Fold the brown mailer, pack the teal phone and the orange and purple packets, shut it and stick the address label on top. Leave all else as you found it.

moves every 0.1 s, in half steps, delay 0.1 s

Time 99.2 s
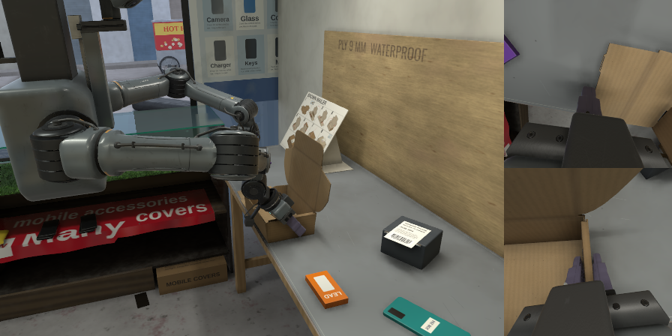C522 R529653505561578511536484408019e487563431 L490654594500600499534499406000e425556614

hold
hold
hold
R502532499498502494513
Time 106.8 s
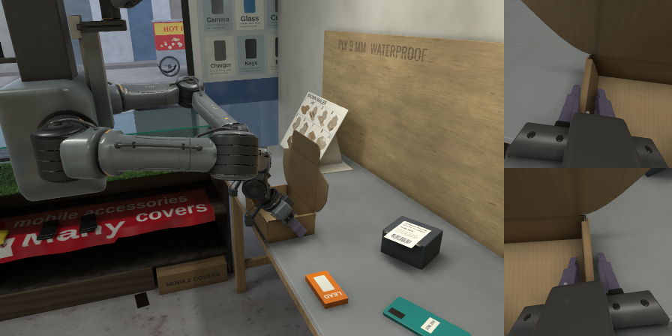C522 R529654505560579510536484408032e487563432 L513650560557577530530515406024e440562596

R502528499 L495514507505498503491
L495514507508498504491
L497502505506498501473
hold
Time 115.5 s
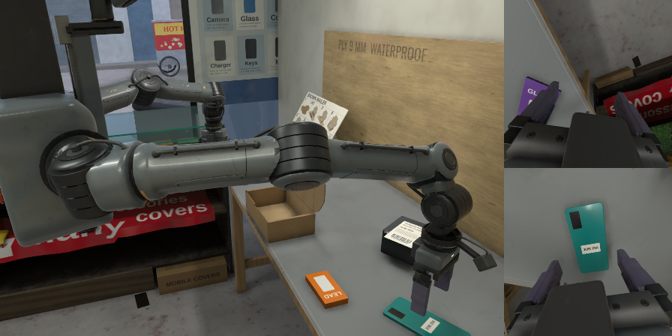C522 R586639413500600500574500567094e515551396 L455639628500600500404500529094e405553573

hold
hold
hold
hold
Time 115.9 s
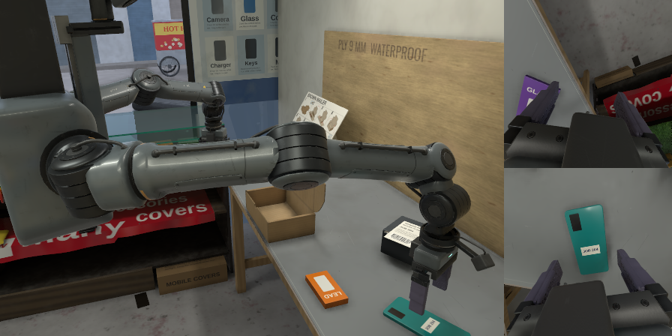C522 R585639413500600500574500567094e515551396 L455639629500600500404500529094e406553574

hold
R501512502
R503526500
R504548502e504542518
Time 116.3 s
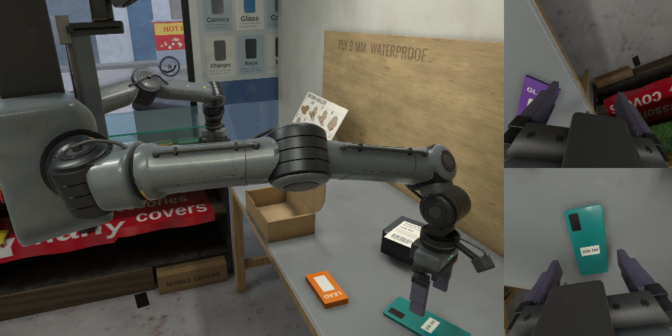C522 R586641414500600500574500567094e515552396 L455639629500600500404500529094e406553573

R505562503500502500500
R504558502
R503546500
R502536499
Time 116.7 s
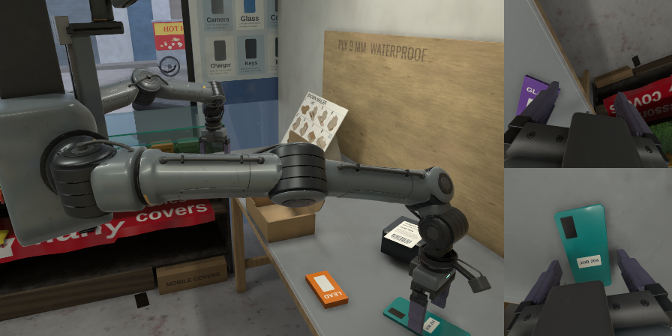C522 R587653414500600500575500567094e515561401 L455639629500600500404500529094e406553573

R500526500
R501514502
hold
hold
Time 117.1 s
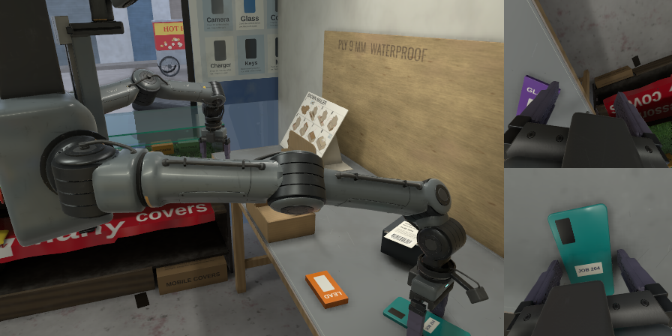C522 R587657414500600500575500567094e515566402 L455639629500600500404500529094e406553573

R500500500500500500460
R499500498500500500460
R500500500500500500460
hold
R500500500500500500460
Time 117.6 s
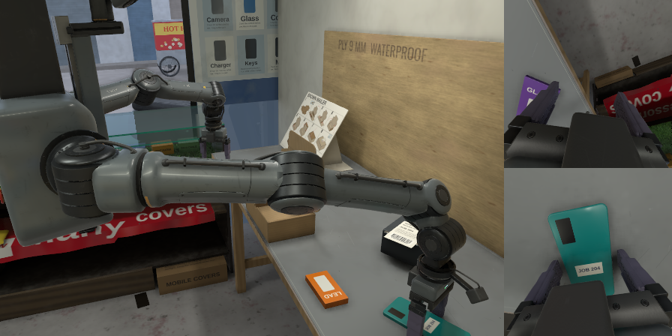C522 R587657414500600500575500567092e515566402 L455639629500600500404500529094e406553573

R500500500500500500460
R500500500500500500490
R500500500500500500490
R500500500500500500490
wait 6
R502498499
hold
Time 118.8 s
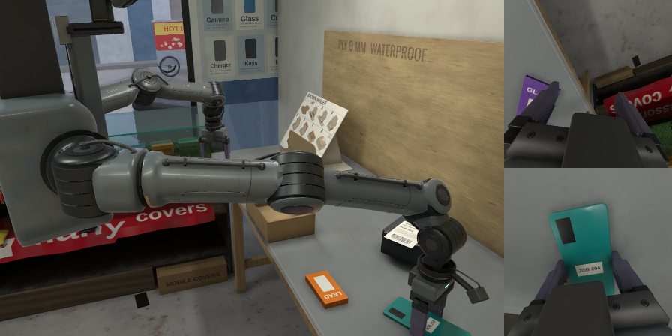C522 R587657414500600500575500567073e515566402 L455639629500600500404500529094e406553573

hold
R500482500
R500464500
R501442502
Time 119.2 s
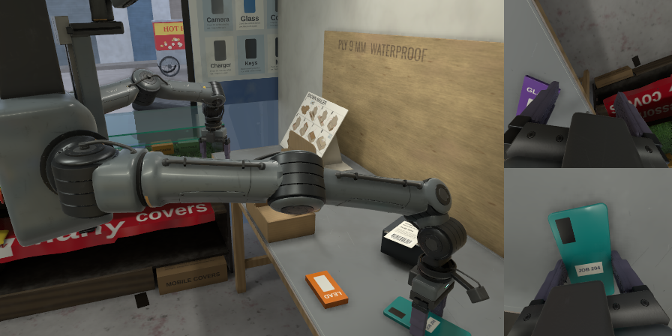C522 R587656414500600500575500567073e515565402 L455639629500600500404500529094e406553573

R497426505
R483426521501502502500
R469438538
R452460561500504500500
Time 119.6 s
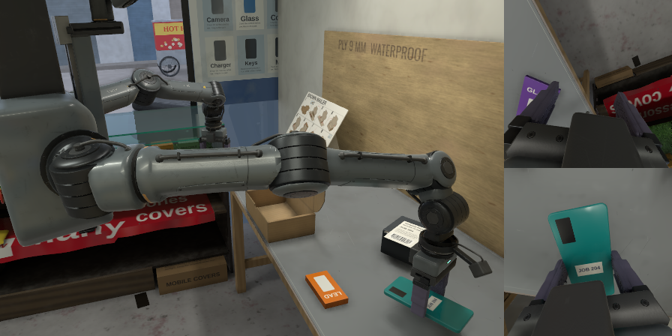C522 R585642416500600500575500566073e515555397 L455639629500600500404500529094e406553573

R438478577500506500500
R435490582500506500500
R435492582501506502500e498484501
R433492583501504502500
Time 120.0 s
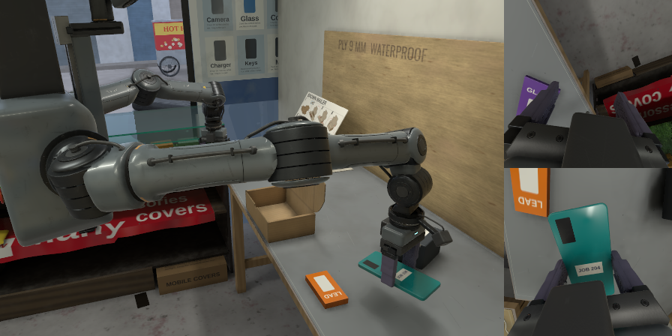C522 R573636431501600500577500563073e514549391 L455639629500600500404500529094e406553573

R435490585500504500500e499484521
R435494582500506500500e498480530
R435494582501506502500e498482532
R435492579501504502500e499490537
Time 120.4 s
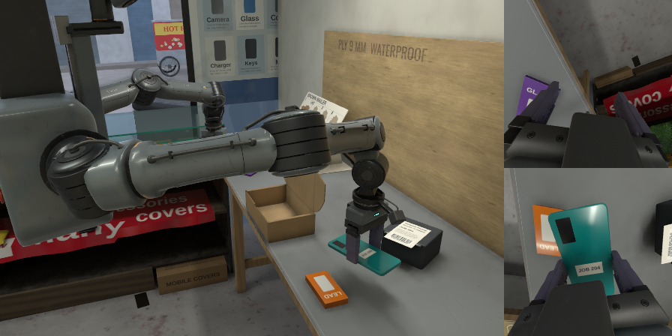C522 R559635450501600500580500560073e514545395 L455639629500600500404500529094e406553573

R441492574500504500500e496484544
R457494555e496484537
R472496535501502502500e497492522
R487498516
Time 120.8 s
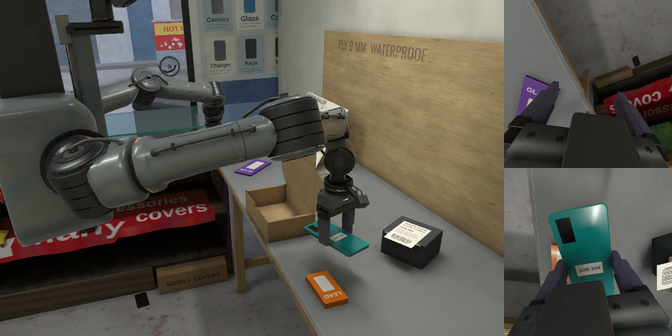C522 R546633465501600500582500558073e513542403 L455639629500600500404500529094e406553573

hold
R500498500500500500500
hold
B500501499
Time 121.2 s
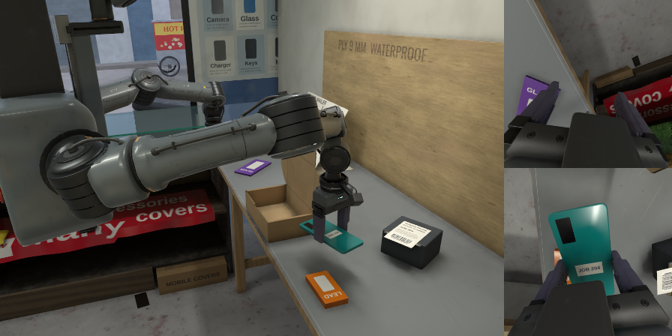C522 R544633467500600500582500557073e513541405 L455639629500600500404500529094e406553573

B501508493
B504521481
B507535469
B509546459
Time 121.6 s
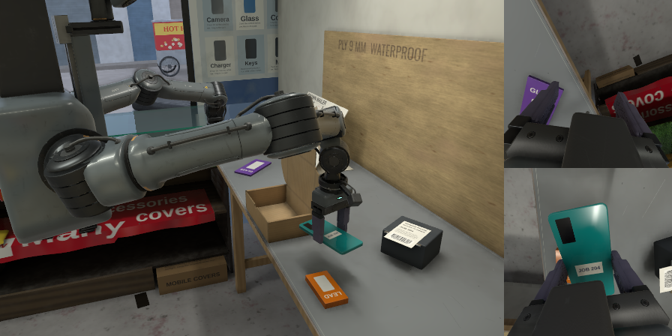C522 R544633466500600500584500555073e510541405 L458639630500600500405500531094e407553577

B511553451
B512557448
B511557449
B510552453
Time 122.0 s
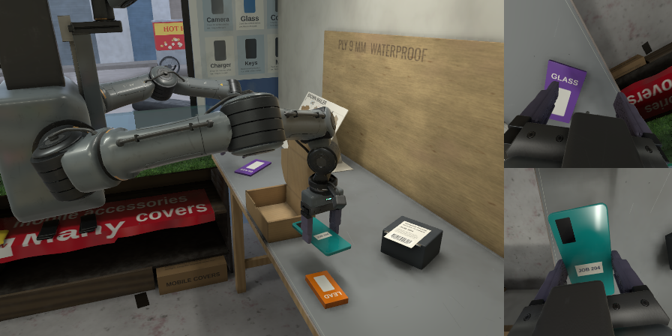C522 R537633466500600500591500542073e495541409 L476639640500600500410500544094e418553594

B509543460
B506531471
B503517484
hold
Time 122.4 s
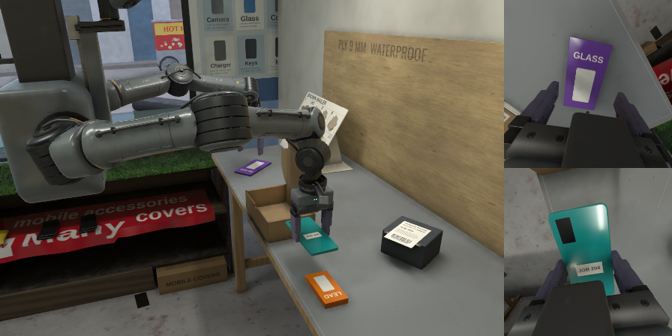C522 R531633467500600500595500531073e483541415 L492639647500600500417500555094e429553607

hold
hold
hold
hold
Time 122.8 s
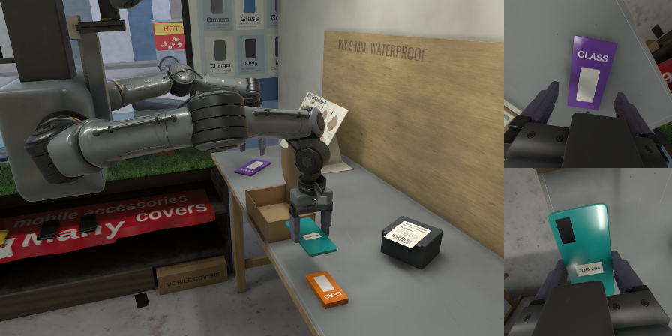C522 R531633466500600500595500530073e482541415 L493639646500600500417500556094e430553608

hold
hold
R495498517 L500512500
R490498539 L501526502
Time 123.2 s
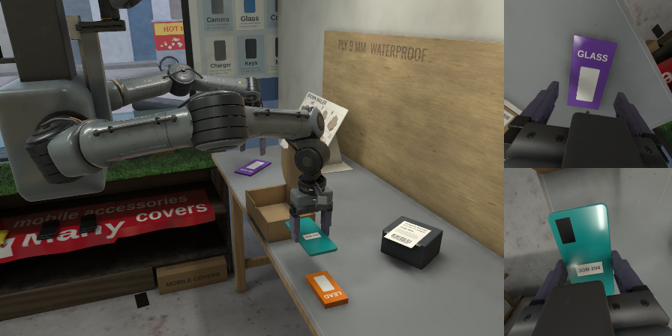C522 R531633466500600500595500530073e482541415 L493639646500600500417500556094e430553608

R481500569 L500546503500498500500e509540493
R474500592 L500560503
R471500605 L500560503
R469500606e503498582 L501546502
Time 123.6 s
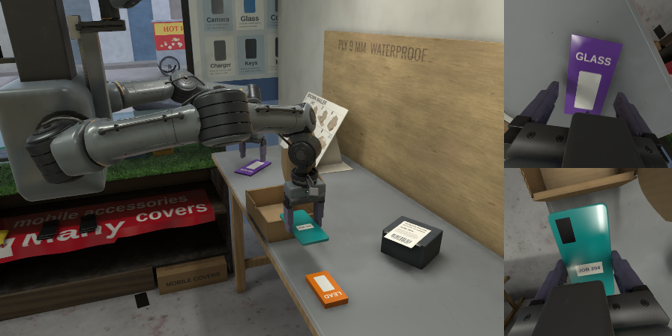C522 R527633480500600500595500530073e484542425 L493648647500600500417500555094e431560607

R470500608e497488589 L500536500
R470500608e492492593 L501526502500500500485
R470498610e488502594 L501514502
R470500608e483510595
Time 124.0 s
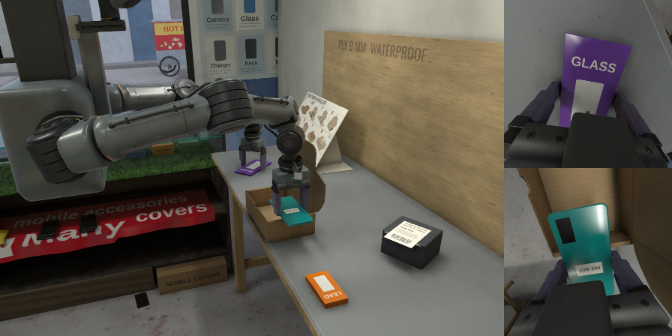C522 R521633504500600500595500530073e484541444 L493657647500600500417500555094e433567604

R469502606e477514597
R471514599e473524595
R482552565e481540569 L500502500
R493588526
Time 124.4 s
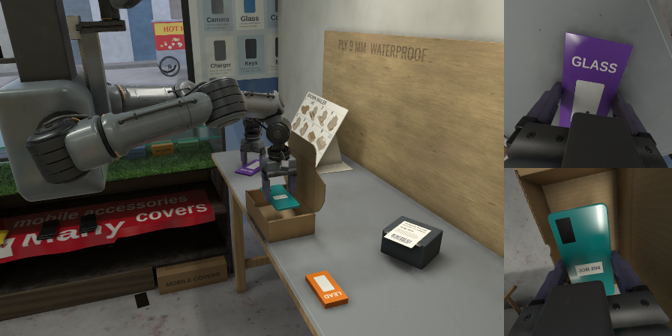C522 R514635527500600500595501530073e479545466 L493657647500600500417500555083e433567604

R500590503
R500572497
R503548498
R502530499500500500516
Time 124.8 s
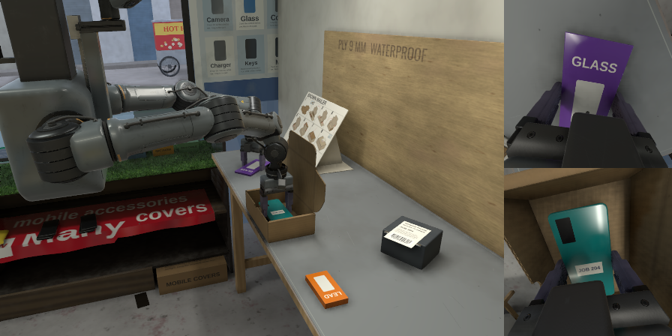C522 R513652531500600500595500530073e478556471 L493657647500600500417500555083e433567604

R502514499
hold
hold
hold
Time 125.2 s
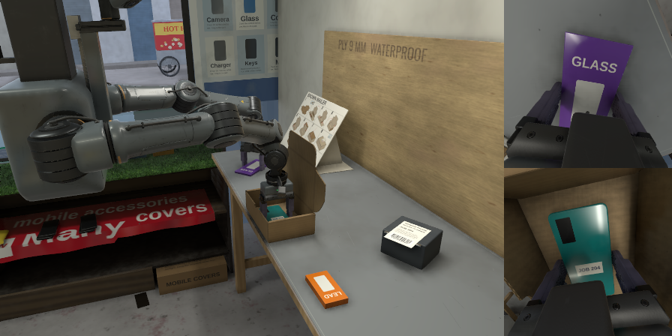C522 R513657531500600500595500530085e477559472 L493657647500600500417500555083e433567604

hold
hold
hold
R500482500 L499482498
R500460500 L499460498
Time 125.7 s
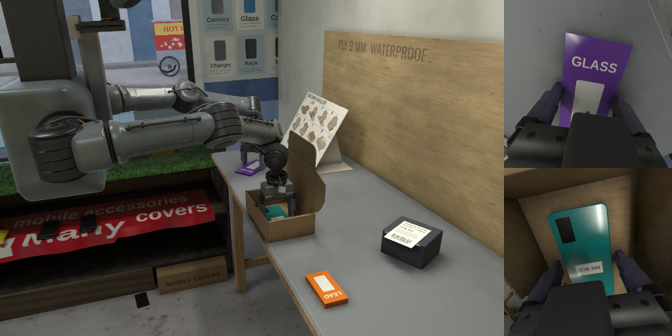C522 R513656531500600500595500530089e477559472 L493657647500600500417500555083e433567604

R501426502 L502432499500498500500
R502402496 L501420489500494500500
R510410467500502500500 L501428456500482500500
R516436436500506500500e518448435 L498446423500470500500
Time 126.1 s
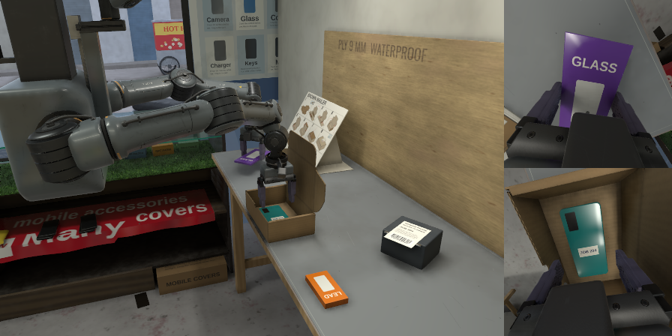C522 R513639530500600500595500530089e478550469 L494642645500600500414500552083e430557608

R524466407498510501500e521466414 L498466397498460501500
R530490390498510501500e523482403 L502482386498454501500e477470513
R533500384500512500500e517490400 L504490382500452500500e492472503
R533500384500512500500 L500492380498452501500e499476496
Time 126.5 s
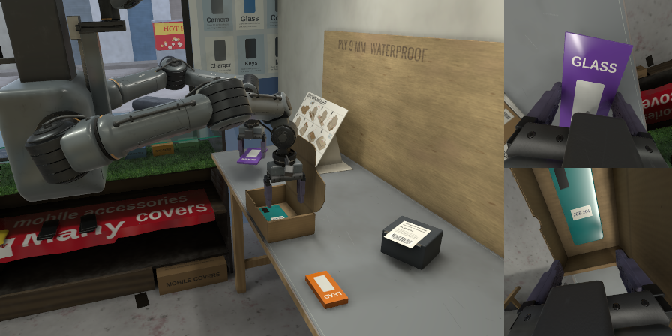C522 R519633509500600500597500523089e483542451 L494636623500600501403500523083e423548615

R532502386500510500500 L500492380498452501500e509476485
R529504385498506501500 L502492384498452501500e517482479
R531506384 L507492383498458501500e526482469
R532510386500498500493 L512494383498466501500e535484460
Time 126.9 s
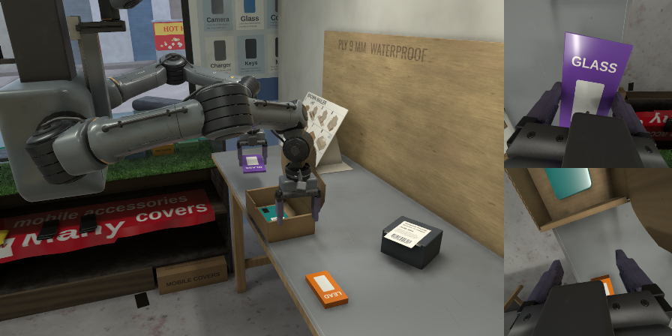C522 R526633483500600500599500517089e484540430 L494634596500600500401500487083e424543612

R532514386500494500500 L521496384500474500500e541494452
R532516388500490500500 L527498386500484500500e547500443
R531516391500488500500 L533498387500492500500e550490427
R531516397500488500500 L540498389e549492417
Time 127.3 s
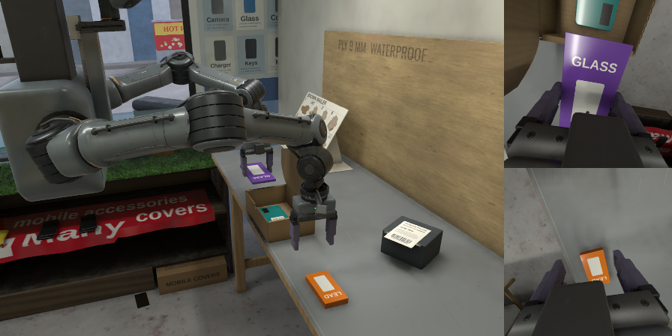C522 R533636458500600500597500523082e482541413 L499633571500600501404500471083e433541601

R522512421499490498500 L540500389e547502414
R513508452499494498500 L538500391e543510412
R505504478 L540498392e540514405
R502502493 L539500398e533516403
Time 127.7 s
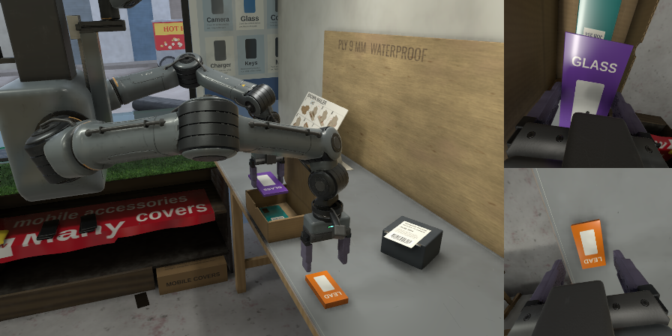C522 R537639443500600500596500529082e479542405 L507633546500600501405500470083e444541582

L529500421e521508420
L517500448
L510500477499500498500
hold
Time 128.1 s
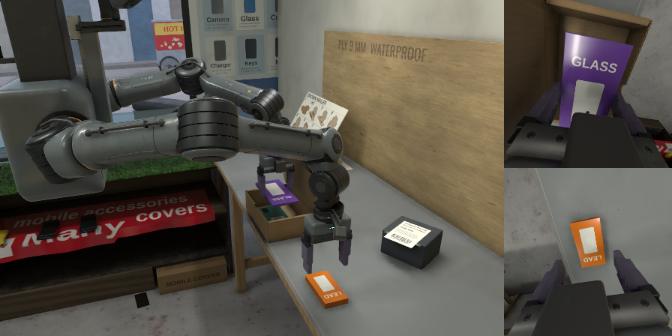C522 R537639443500600500596500529082e479542405 L513633531500600501405500470083e449544564

hold
hold
hold
hold
hold
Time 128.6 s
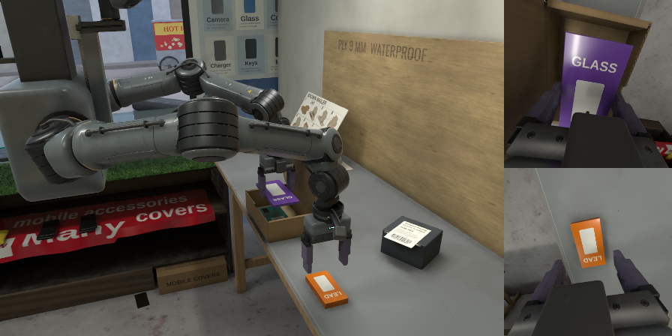C522 R537639443500600500596500529082e479542405 L513633531500600500405500470083e449544564

L502500499
hold
hold
hold
R502512499 L500514503
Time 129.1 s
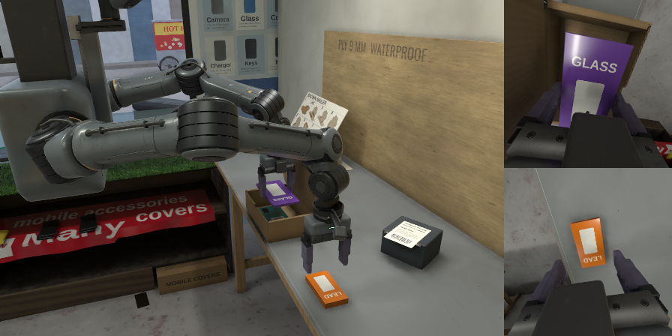C522 R537639443500600500596500529082e479542405 L513633530500600500405500470083e449544563

R503528500500498500500 L500532503
R503548500e508536504 L498556501
R506562501e511550507 L498574501501500502500
R504558499501500502500e508538507 L500572500
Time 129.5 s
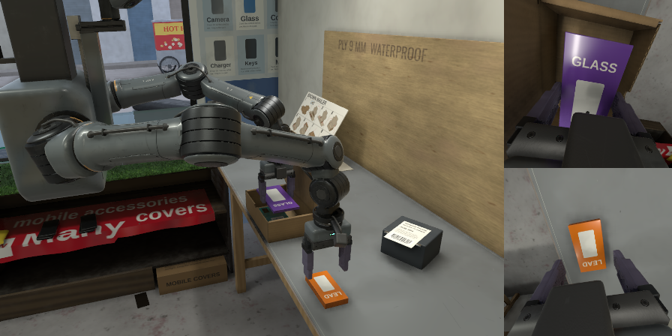C522 R538645443500600500596500529082e480546406 L513640531500600500405500470083e450548563

R503546500 L500554500
R503534500 L502536499
R501526502 L500524500
R500514500 L500512500
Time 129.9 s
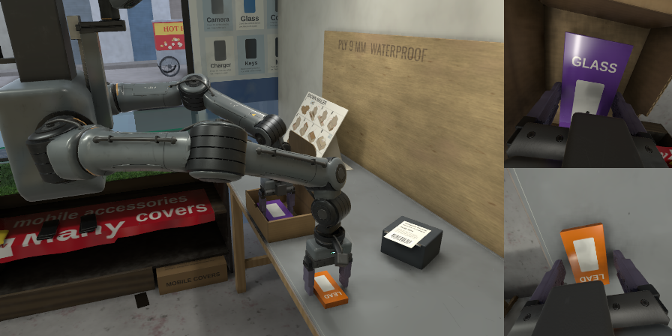C522 R538656443499600500596501530082e482553408 L513652531499600500405500470083e451556561

hold
hold
R500500500500500500472 L500500500500500500511
hold
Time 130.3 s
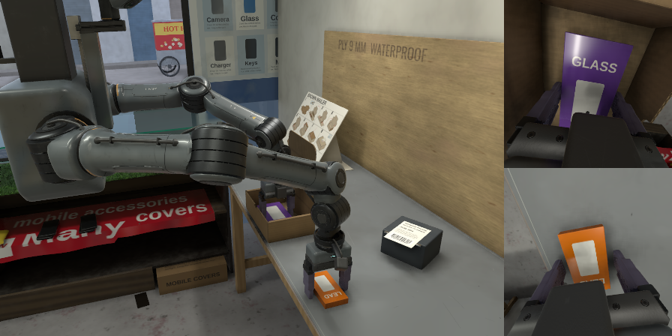C522 R538657443500600500596500529082e482554408 L513654531500600500405500470083e451557561

hold
hold
L500502500
hold
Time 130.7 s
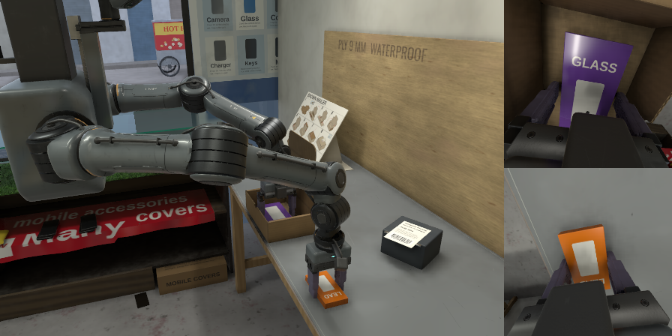C522 R538657443499600500596501529059e482554408 L513654531500600500405500470094e451557561

hold
hold
R500480500 L500482500
R501458502 L500460500
R502436503 L501432502
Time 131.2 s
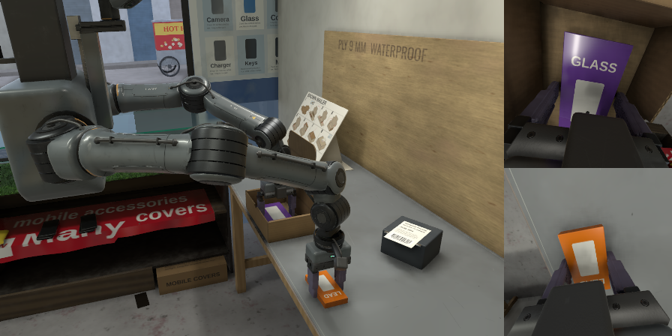C522 R538656443499600500596501530058e482553407 L513653531500600500405500470094e451557561

R496422511 L498414504
R489426537500498500500 L491418525
R479440567 L481438550498500501460
R469462593e508474542 L472464578498500501460e476462575
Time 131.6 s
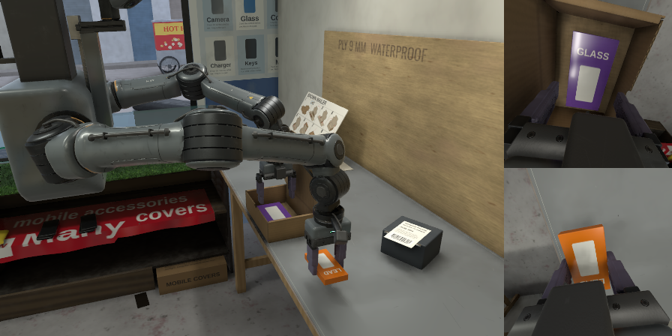C522 R537640446500600500595500530058e480546406 L512636533500600500405500470094e449546566

R468478607 L466484593500500500460
R466486611 L463492595
R466490611 L463494595500500500462
R467492610 L466494596
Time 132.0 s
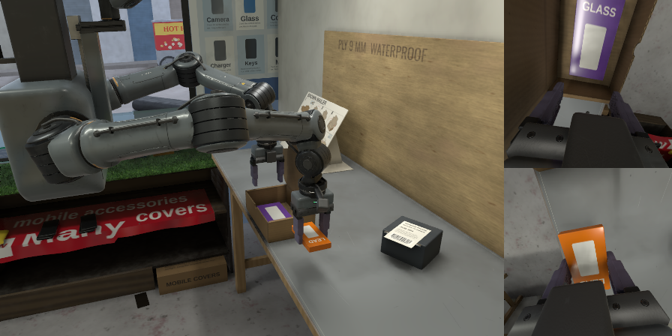C522 R530634469500600500595500530058e483542417 L505631552500600500405500470071e443540584

R467494610e506496579 L466494596
R468496612e500484590 L465494594
R468500612e495486593 L467494590
R470500613 L475494571
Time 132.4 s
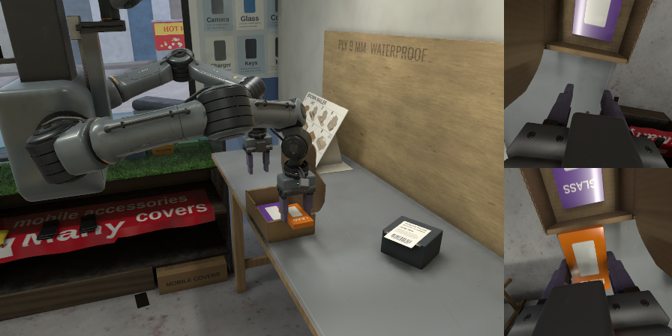C522 R523633493500600500595500530058e484541435 L498630573500600500405500470048e433538601

R468500612 L483496546
R469500609 L492500522
R471500602
R478500579
